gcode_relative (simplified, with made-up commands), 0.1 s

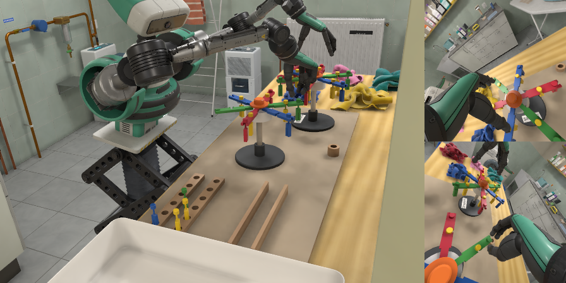R 575 -4 225, -1 2 -100, 48 88 1, 21, tips 15 29 125, 24 65 126, 7 65 126, -10 40 66, -21 39 59. L 563 275 266, 0 -1 -100, -98 -18 0, 96, tips 15 12 123, 21 -106 124, 4 -106 125, -13 -107 122, -28 -104 102. Base. Camera 851 -1135 640, -40 80 -44, 91 42 -7

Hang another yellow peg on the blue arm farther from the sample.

T1 G91 G1 X-7.1 Y-19.3 Z3.2 A0.0 B-0.1 C-2.1 S20.5
